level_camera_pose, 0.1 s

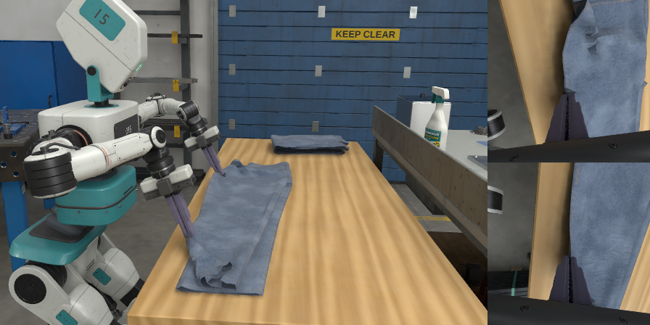R -138 478 1090, 35 94 -2, 93 -35 -7, 2. L -86 478 1644, 44 90 -3, 89 -44 -7, 2. Base. Camera 517, 0 26 97, 100 -1 0
R466619523535594498593465493002 L479619661544590497589456493002 B500500500

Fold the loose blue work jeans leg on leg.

R466619523536593498593464493000 L479619661544590497589456493000
